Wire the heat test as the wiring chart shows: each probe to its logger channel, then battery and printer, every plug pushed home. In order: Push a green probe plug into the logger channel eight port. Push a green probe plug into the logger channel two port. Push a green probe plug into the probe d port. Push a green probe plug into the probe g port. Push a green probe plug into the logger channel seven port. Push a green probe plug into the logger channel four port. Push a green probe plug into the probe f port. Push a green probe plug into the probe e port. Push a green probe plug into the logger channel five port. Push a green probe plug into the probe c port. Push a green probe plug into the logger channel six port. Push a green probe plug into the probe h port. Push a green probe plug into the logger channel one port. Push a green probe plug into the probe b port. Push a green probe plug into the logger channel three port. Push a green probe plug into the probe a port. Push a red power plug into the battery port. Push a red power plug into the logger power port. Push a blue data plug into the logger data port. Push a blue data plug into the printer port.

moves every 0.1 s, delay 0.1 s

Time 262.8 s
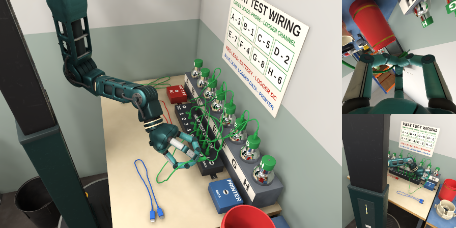C541 R525643364584526453547421540000t500490638i504503634m491505638e430613432

R531489498477481514500
R532488499477481513500
R532488501477481513500
R532489503476481514500t500518485i483490484m522487478
R531489504476482515500
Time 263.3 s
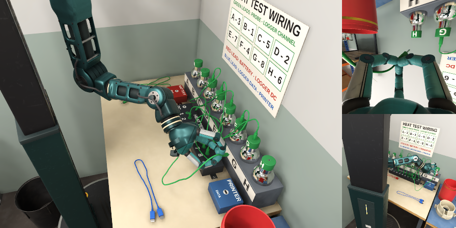C541 R543637365591532473539461583000t500490638i504503634m491505638e440613426

R530489504476482516500
R530490503476483517500t500519484i482490482m523487476
R531490503476484517500
R533492504476486517500
R534495504477487516500
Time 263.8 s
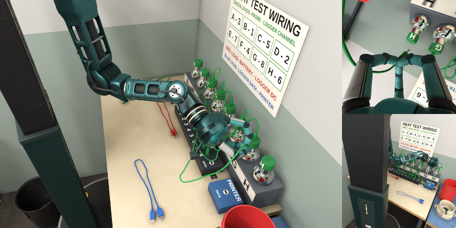C541 R560632367585550483513512598000t500490638i504503634m491505638e454611420

R536502505481490513500
R535509506486493509500
R528515507492496505500t500520483i481489481m524486475
R519518506497498502500t500521481i479488478m526485472
R509512503t500521482i480488479
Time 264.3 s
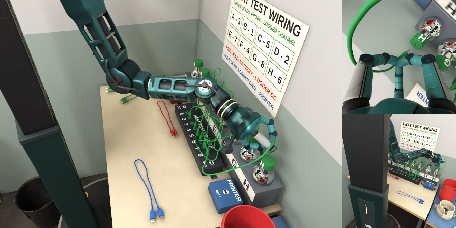C541 R577636370578560479495539592000t500490638i504503634m491505638e469607418

R502504501t500519484i482489482m524486476
Rt500518486i484491485m522488479
Rt500517486
hold
Rm521488479
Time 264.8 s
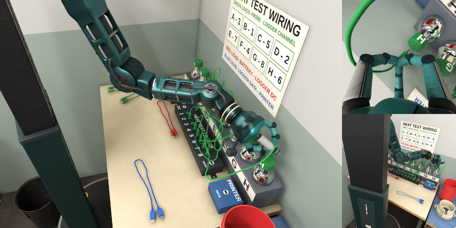C541 R578639371578560479494539592000t500490638i504503635m491505638e469607418

hold
hold
hold
hold
hold
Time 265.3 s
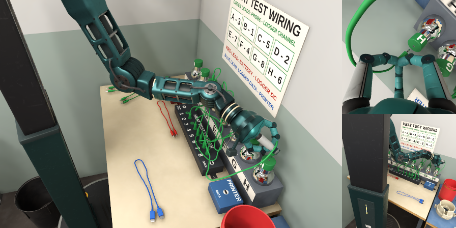C541 R578639371578560480495539592000t500490638i504503635m491505638e469607418

hold
hold
hold
hold
hold
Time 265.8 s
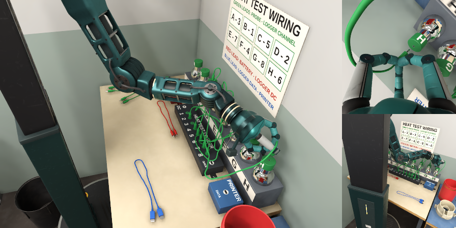C541 R578639371578560480495539592000t500490638i504503635m491505638e469607418

hold
R499503501
R498505501500499499500
R498506501
R499506500
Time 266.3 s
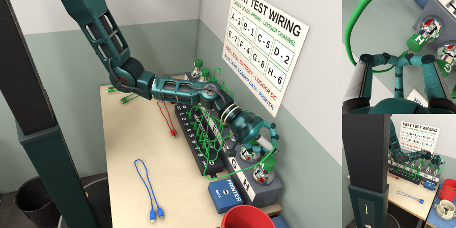C541 R578640371578559480494539592000t500490638i504503635m491505638e468607418

R500508500
R500509500
R500505500
Rt500518485i483490484m522487478
Rt500520483i481489481m524486475
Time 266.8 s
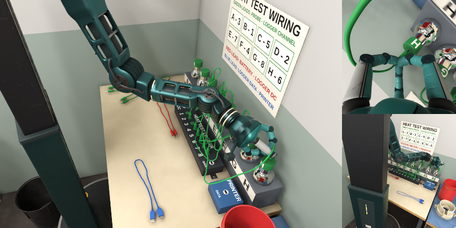C541 R577643371579559480494539592000t500490638i504503635m491505638e469607418

Rt500522481i479488478m526485472
Rt500522480i478487476m527484470
R500503500
R500506500
R500510500
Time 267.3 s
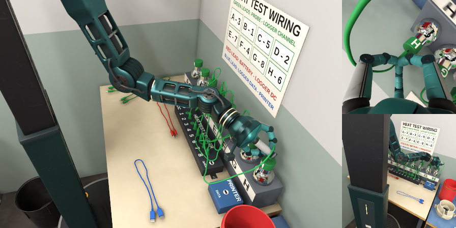C541 R577643371579559480494539592000t500490638i504503635m491505638e469607418

R500512500
R499514501
R499513501
hold
R500505500
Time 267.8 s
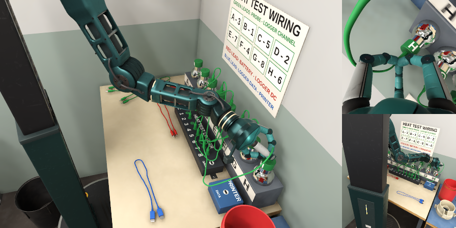C541 R577645371579558480495539592000t500490638i504502634m491505638e470606418

R500501500
R500498500
R500497500m527484469
R499496500t500520483i481489481m524486475
Rt500518484i483490483m522487477
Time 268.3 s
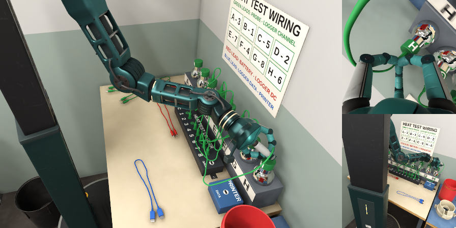C541 R577645371578559480494539592000t500490638i504503635m491505639e469607418

Rt500520483i481489480m524486474
Rt500522481i479488477m526485471
Rt500522480i478487476m527484470
R500497501t500516485i485491484m520488478
Rt500502493i499499495m506497491
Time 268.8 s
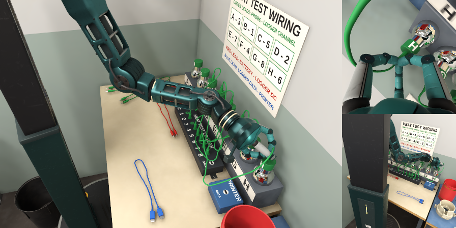C541 R578645371578559480494539592000t500490638i505503635m491505639e469607418

Rt500493498i510506501m494503497
R499498500t500491499i511507502m492505498
Rt500490501m491505500
Rt500493501m495503501
Rt500495500m499501501
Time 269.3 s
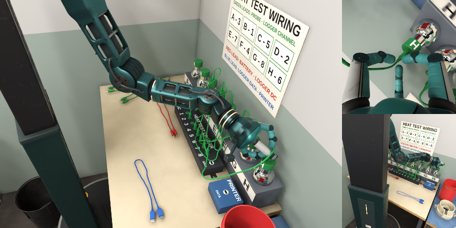C541 R577644371579559480494539592022t500480636i515509636m483510636e469607418

Rt500498500
R500500500
Rt500501500
hold
R499498500t500502500
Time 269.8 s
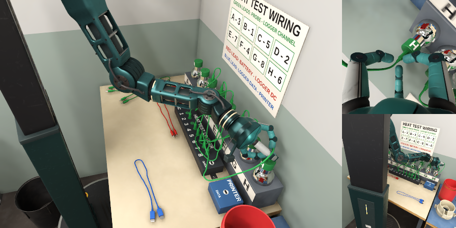C541 R577644371578559480494539592022t500479636i516509637m484509637e469607418

R494493502
R487487503t500502500
R480478505
R474471507
R471468508
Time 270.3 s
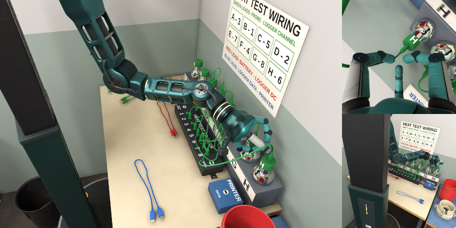C541 R570635373578559480494539592020t500482636i516509637m484509637e460610421

R473469507
R484481504
R495493501t500500501
hold
hold
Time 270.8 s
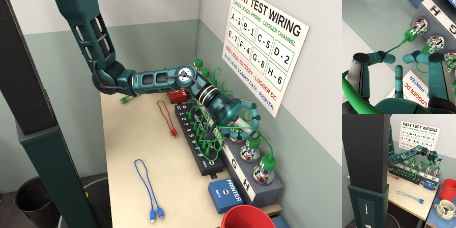C541 R562627375578559480494539592020t500482637i516509637m484509637e454612422

hold
hold
hold
R499499500
hold
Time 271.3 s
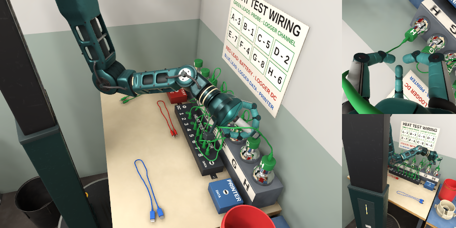C541 R562627375578559480494539592020t500482637i516509637m484509637e454612422

Rt500499500
Rt500499499
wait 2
Re500504500
R499499500e502509500
R500498500e503513499
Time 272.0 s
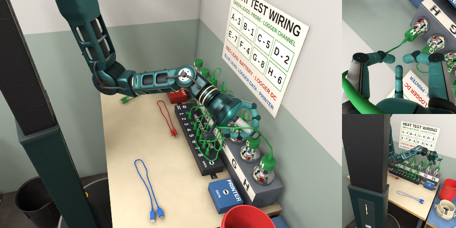C541 R562627375578559480494539592020t500482636i516509637m484509637e454613422

Re504515499
Re504517499
Rt500500501e504518499
R499499500e505517499
Re505515499
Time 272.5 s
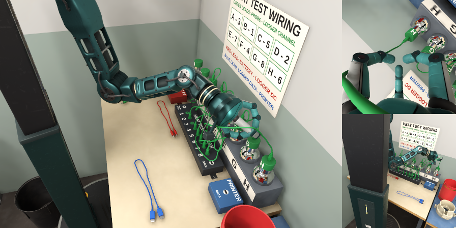C541 R562627375578559480494539592020t500482637i516509637m484509637e457622422

R499500500e504511499
Re502507500
hold
hold
hold
hold
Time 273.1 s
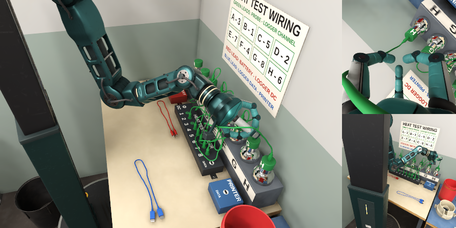C541 R562627375578559480494539592020t500482637i516509637m484509637e458625421

R491500510499500503500
R481499522498500507500t500499500
R473499531497500510500
R469501537497499511500t500499499
R467504541499497513500
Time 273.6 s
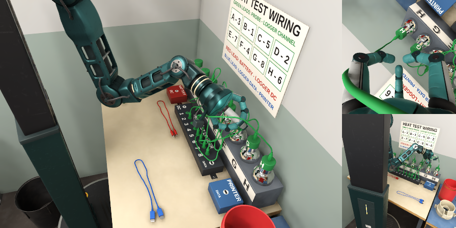C541 R551627387570568478488541590021t500481637i516509637m484509637e452627425

R466508543500496514500
R466512544500495515500
R468515545501494516500t500501501
R470517545502493516500
R472519545502492516500
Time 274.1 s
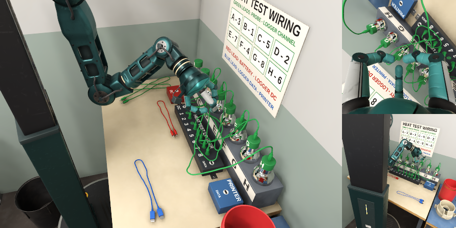C541 R533634410552584484470536588020t500481637i516509637m484509637e443628429

R474521545501491516500
R476523545501490516500
R476524544501489516500
R477525544500489516500
R478526544500489516500
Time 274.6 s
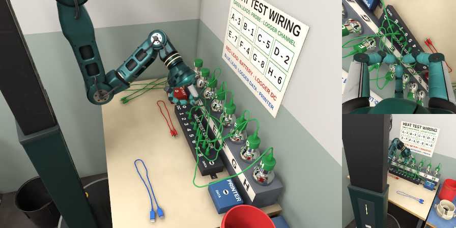C541 R518646434528595491446524581020t500482637i516509637m484509637e441628430

R477527544499488516500
R476528544498488515500
R476528543498489515500
R474528542497489515500
R473527542497488514500
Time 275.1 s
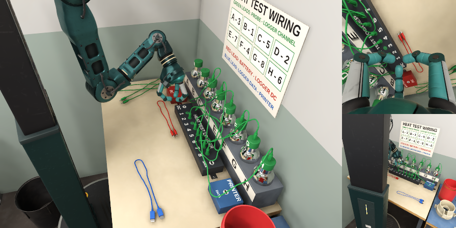C541 R503662459501599488424509565020t500482637i516509637m484509637e443628434

R471527541497489513500
R469526540497489513500
R468525540497490514500
R468524541498490513500
R467523542498491512500
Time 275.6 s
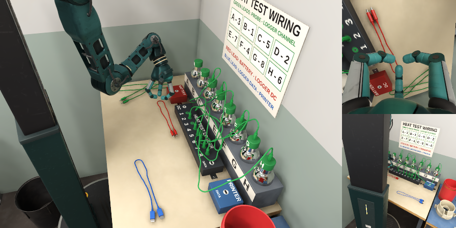C541 R487674478483596480413495550020t500482637i516509637m484509637e446626443

R465521543498492512500
R464519544499493512500
R463516545500493510500
R460513544499493508500
R458511540498494507500
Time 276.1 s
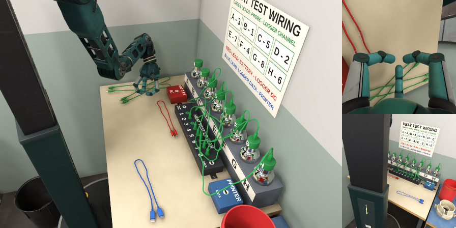C541 R466684501469591472409481538020t500482637i516509637m484509637e448621462

R459510534498494506500
R463511527498494504500
R472514517499496502500
R481516508500498501500
R490511503
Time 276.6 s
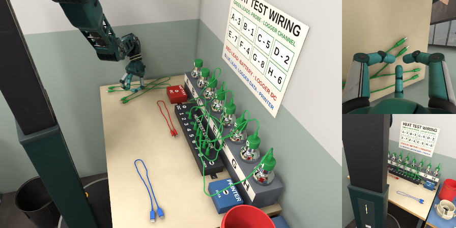C541 R448691513466587465408476530020t500482637i516509637m484509637e443613477

hold
R500500500500500500500
hold
hold
hold
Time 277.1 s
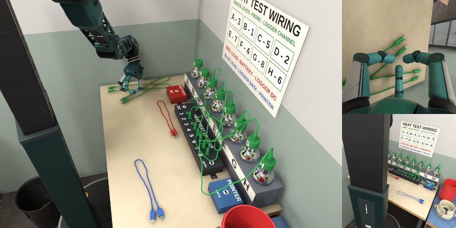C541 R447692513466587465408476530020t500482637i516509637m484509637e443612478

hold
R501500500
R502501500
hold
R500500500
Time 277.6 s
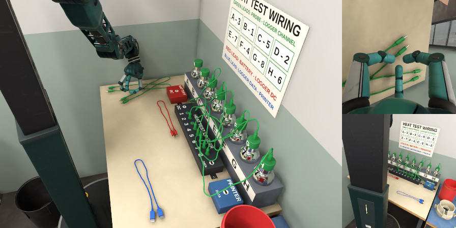C541 R448692513466587465408476530020t500482637i516509637m484509637e443612478

hold
hold
R494500497507500507500
R489499494514500514500
R487498491517499517500
R487497492517499517500
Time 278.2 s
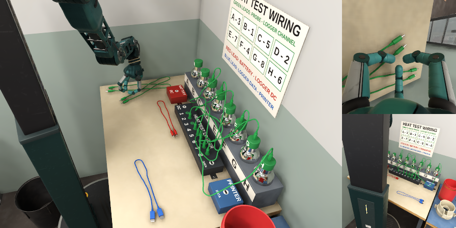C541 R444692512455586476412461526020t500482637i516509637m484509637e444620465

R487498493517499517500
R488500494516499516500
R492503496510500510500
R497506499
R500508500
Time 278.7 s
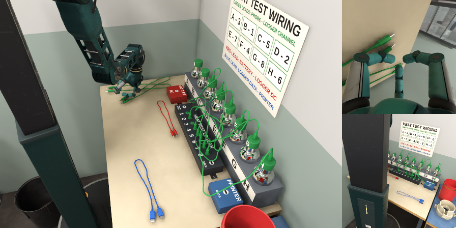C541 R438691509435576496424436512020t500482637i516509637m484509637e444625452

R501508500
R505506499500500500500
R508503497
R510501496
R510502496499500499500
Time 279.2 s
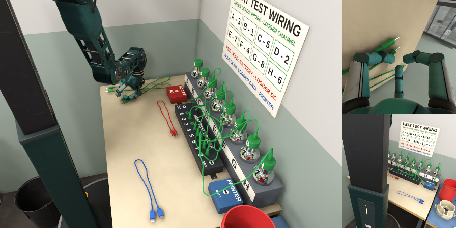C541 R440695509435575496425435512020t500482637i516509637m484509637e445625452

R506503499493500493500
R502505503487500487500
R500506505484500483500t500499500
R500507504483500483500
R500506504484500484500
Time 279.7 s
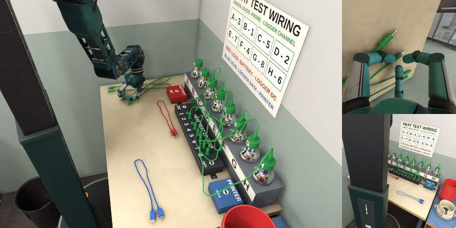C541 R443697509450585481414455522020t500482637i516509637m484509637e443620464

R500506504485500485500
R500505502490500490500
R500504500
R500503499
hold
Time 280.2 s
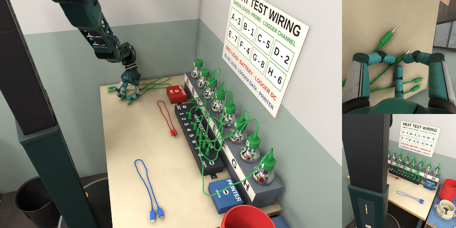C541 R444700510466587465407475529020t500482636i516509637m484509636e441613477

R500503499500500500500
hold
Rt500501501i498499500m501499501
Rt500504501i496497500m504498501
hold
